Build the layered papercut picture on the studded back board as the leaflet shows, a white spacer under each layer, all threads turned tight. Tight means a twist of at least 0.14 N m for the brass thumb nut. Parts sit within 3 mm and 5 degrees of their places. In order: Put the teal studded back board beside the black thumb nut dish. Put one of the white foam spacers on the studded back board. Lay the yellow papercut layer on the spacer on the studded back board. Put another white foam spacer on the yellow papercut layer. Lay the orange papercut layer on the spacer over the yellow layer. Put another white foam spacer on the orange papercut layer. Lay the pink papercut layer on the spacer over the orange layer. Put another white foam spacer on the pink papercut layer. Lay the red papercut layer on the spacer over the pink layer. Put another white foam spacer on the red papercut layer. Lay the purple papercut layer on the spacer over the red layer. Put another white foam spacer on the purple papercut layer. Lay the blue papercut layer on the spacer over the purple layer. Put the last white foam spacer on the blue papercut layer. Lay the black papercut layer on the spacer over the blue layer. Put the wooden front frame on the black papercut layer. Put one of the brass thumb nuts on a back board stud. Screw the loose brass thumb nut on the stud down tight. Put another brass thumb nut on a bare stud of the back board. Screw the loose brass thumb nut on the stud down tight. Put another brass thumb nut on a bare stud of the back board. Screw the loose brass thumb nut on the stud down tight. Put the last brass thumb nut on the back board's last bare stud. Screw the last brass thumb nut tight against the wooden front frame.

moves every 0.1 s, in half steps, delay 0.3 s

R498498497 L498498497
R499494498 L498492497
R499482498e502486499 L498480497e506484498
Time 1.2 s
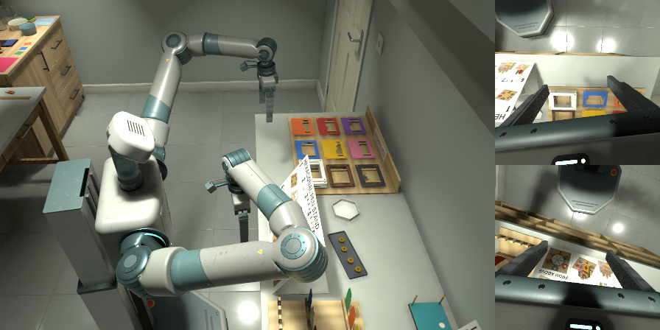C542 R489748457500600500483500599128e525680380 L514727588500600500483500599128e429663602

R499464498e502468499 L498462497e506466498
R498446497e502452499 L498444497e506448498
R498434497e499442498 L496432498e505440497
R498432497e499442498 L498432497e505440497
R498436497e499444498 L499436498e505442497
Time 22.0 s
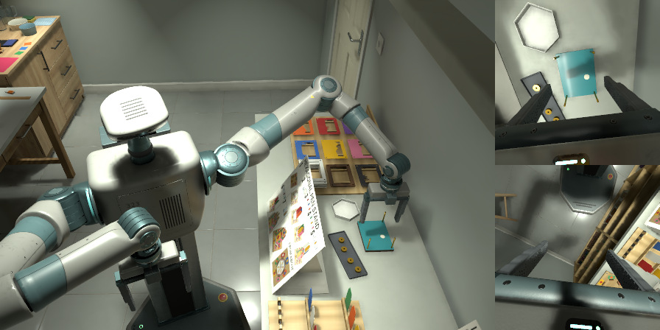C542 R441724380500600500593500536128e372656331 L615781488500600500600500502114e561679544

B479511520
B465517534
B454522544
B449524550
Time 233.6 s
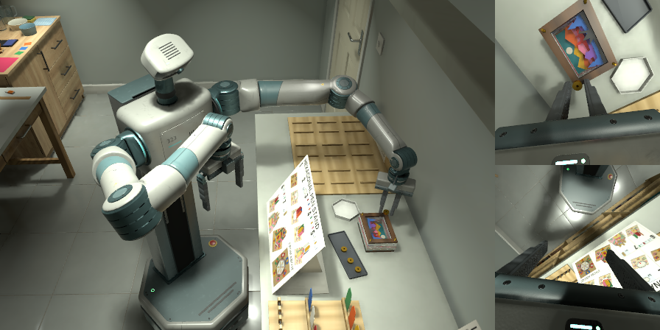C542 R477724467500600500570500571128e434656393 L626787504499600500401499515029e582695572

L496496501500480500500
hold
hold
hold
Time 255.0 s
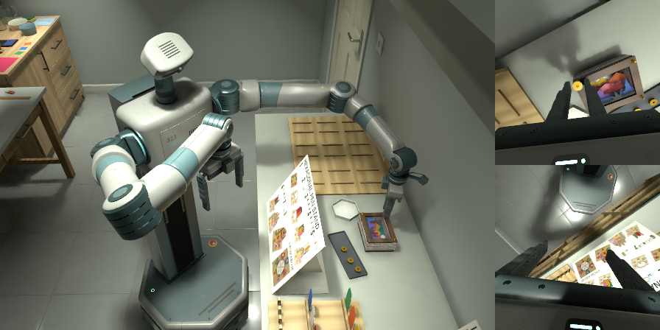C542 R477724467500600500570500571128e434655393 L626788504499600500484500401029e582701574

L497496499502356499500
L497496499500356500500e500500493
L497496502500356500500
L498496501500356500500
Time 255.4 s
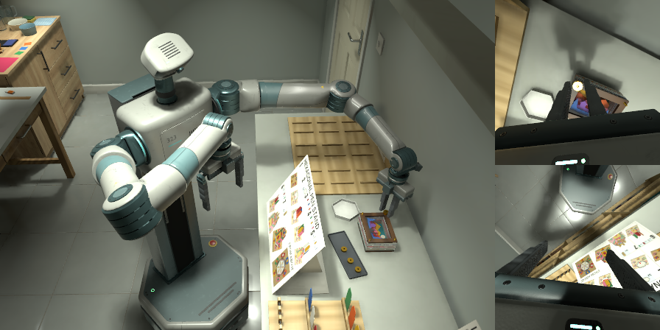C542 R477724467500600500570500571128e434656393 L626788504499600500562500421029e582700574

L496496501500356500500e502500489
L497498499500356500500
L497498499500356500500e501492490
L497498499500356500500
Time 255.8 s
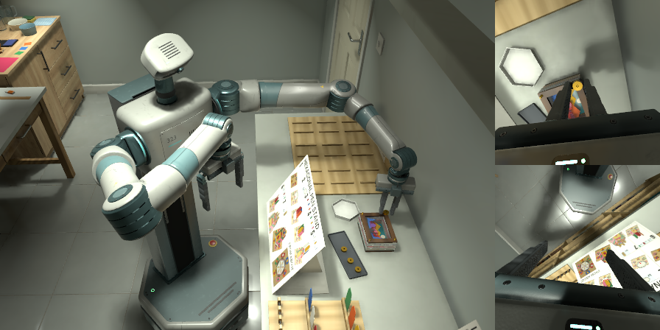C542 R477724467500600500570500571128e434656393 L626788504500600500600500503029e582700574

L496498501500356500500
L496496501500356500500
L497496502500356500500e502498489
L498496501500356500500
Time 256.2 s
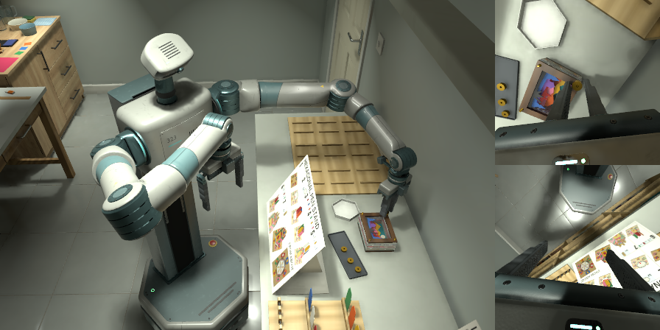C542 R477724467500600500570500571128e434656393 L626788503500600500565500576029e582699574

L497496499500356500500
L497498499500358500500
L497498499500358500500e501498490
L496498501500356500500
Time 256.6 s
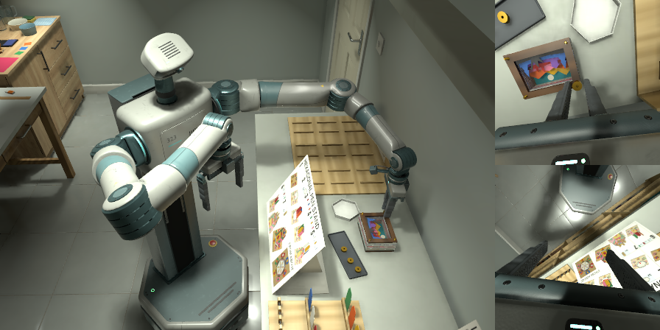C542 R477724467500600500570500571128e434656393 L626788504500600500488500599029e582698574

L497496499500356500500
L496496501500356500500e500496493
L498496501500364500500
L498496501500402500500
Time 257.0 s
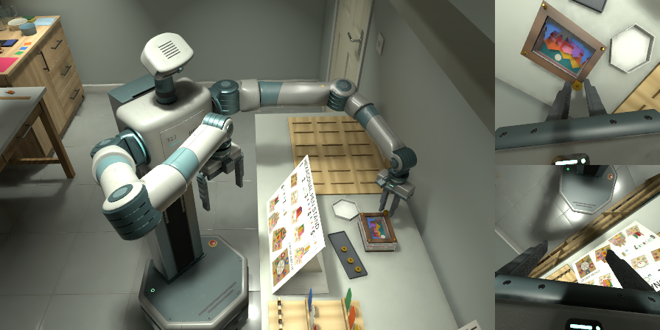C542 R477724467500600500570500571128e434656393 L626788504500600500426500567029e582698573

L497498499500446500500
hold
hold
hold
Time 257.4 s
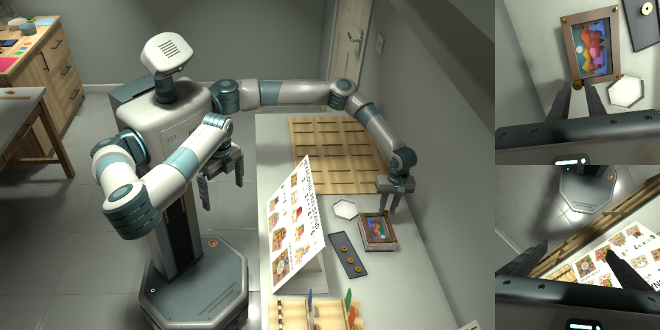C542 R477724467500600500570500571128e434655393 L626788504499600500400499497029e582697573

hold
L497496502500500500471
hold
hold
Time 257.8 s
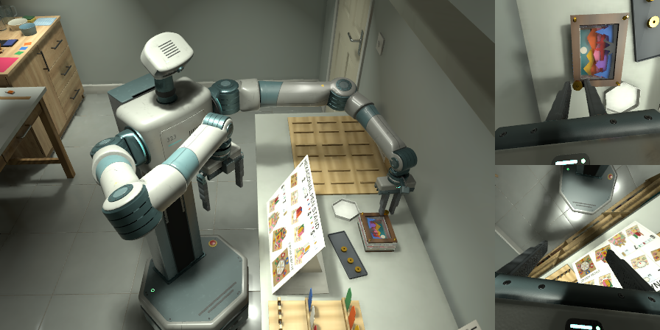C542 R477724467500600500570500571128e434655393 L626788503499600500401499488029e582698573

hold
L497500499
L497506499
L497510499500526500500
L497510499500570500500
L497510499500612500500e498506494
L498510501500634500500e500508493
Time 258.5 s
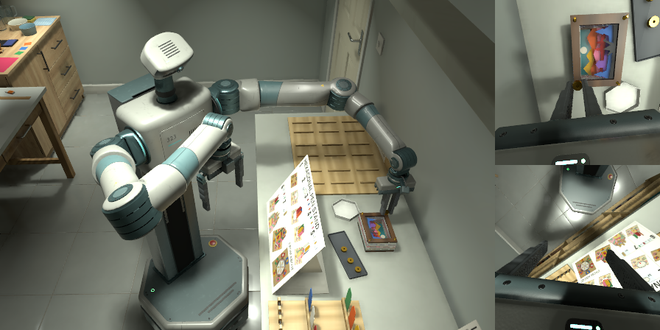C542 R476724467500600500570500571128e434655393 L626788504499600500401499488019e582698573

L498510501500642500500e500506493
L498510501500644500500e500510493
L498510501500646500500e500510493
L497510499500646500500e498508497
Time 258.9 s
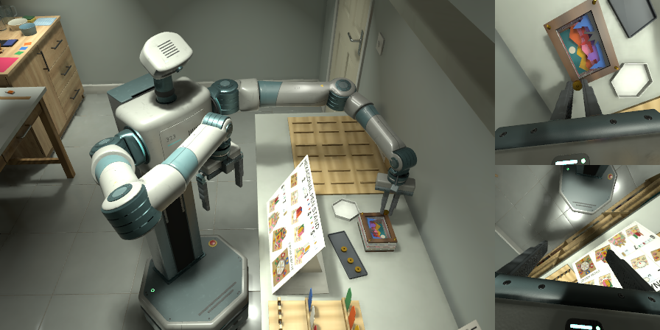C542 R476724467500600500570500571128e434656393 L626788504499600500411500546019e582698573

L497510499500646500500
L497510499500646500500
L497510499500646500500
L497510499500646500500e499512496
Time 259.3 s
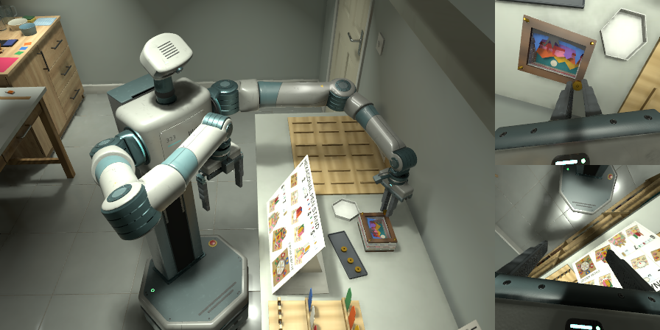C542 R476724467500600500570500571128e434656393 L626788504499600500474500597019e582699573

L497510499500644500500e500506493
L497510499500644500500e500506493
L497510499500646500500e500506493
L497510499500646500500e499512496
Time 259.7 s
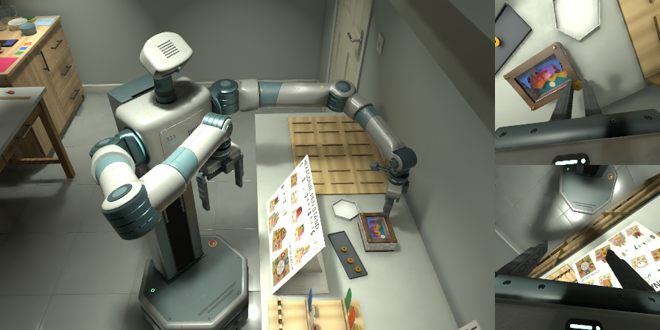C542 R476724467500600500570500571128e434656393 L626788504500600500545500589019e582700573

L497510499500646500500e499512496
L497510499500646500500e499510496
L497510499500646500500e499510496
L497510499500646500500e499510496
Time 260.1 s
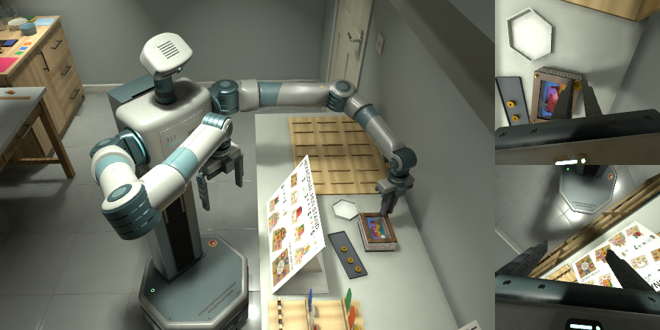C542 R476724467500600500570500571128e434656393 L626788504500600500596500528019e582700573

L497510499500646500500e499510496
L497510499500646500500e499510496
L497510499500646500500e500506493
L496510501500646500500e502510492
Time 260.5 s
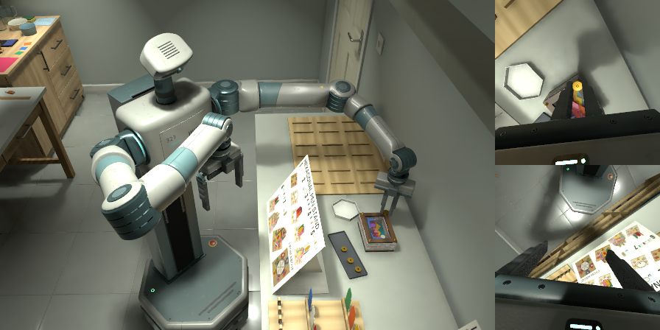C542 R476724467500600500570500571128e434656393 L626788504500600500585500448019e582700573

L496510501500644500500e502510492
L496512501500644500500e502512492
L496512501500646500500e502510492
L496512501500646500500e499508496
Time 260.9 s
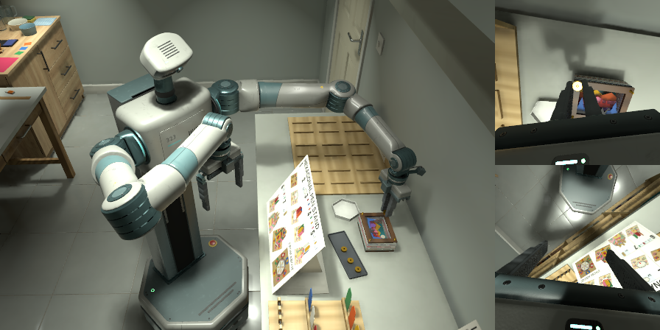C542 R476724467500600500570500571128e434656393 L626788504500600500509500400019e582701574

L496512501501622502500
L496510501501576502500
L496510501501536502500
hold
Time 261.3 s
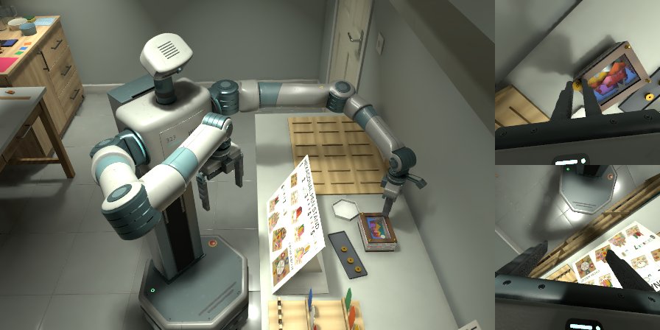C542 R476724467500600500570500571128e434656393 L626788504500600500433500426019e582701574

hold
hold
L496504501500500500510
L496498501
